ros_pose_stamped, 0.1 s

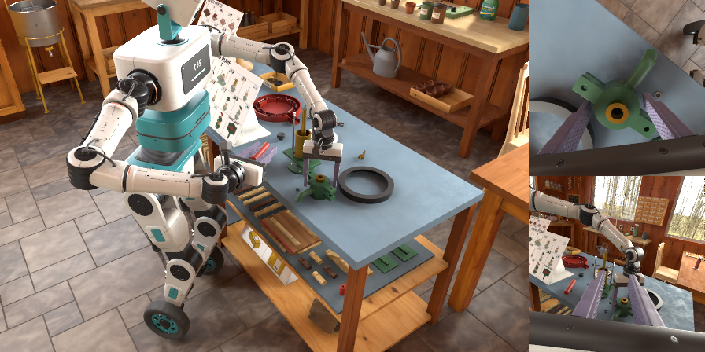R 443 -219 337, 16 98 -14, 99 -16 0, 40. L 559 51 45, 0 0 -100, -100 -10 0, 90. Base. Camera 785 -1251 1037, -26 77 -59, 95 31 -1
right_pose: {position: {x: 0.4434, y: -0.2190, z: 0.3374}, orientation: {x: -0.575, y: -0.490, z: -0.500, w: 0.423}}
right_gripper: {position: 0.0399}
left_pose: {position: {x: 0.5590, y: 0.0507, z: 0.0454}, orientation: {x: -0.741, y: 0.672, z: 0.000, w: 0.000}}
left_gripper: {position: 0.0902}
base: {forward: 0.0000, left: 0.0000, turn_left: 0.000}

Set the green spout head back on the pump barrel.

right_pose: {position: {x: 0.4434, y: -0.2190, z: 0.3375}, orientation: {x: -0.575, y: -0.489, z: -0.501, w: 0.422}}
left_pose: {position: {x: 0.5590, y: 0.0506, z: 0.0332}, orientation: {x: -0.743, y: 0.669, z: -0.001, w: 0.000}}
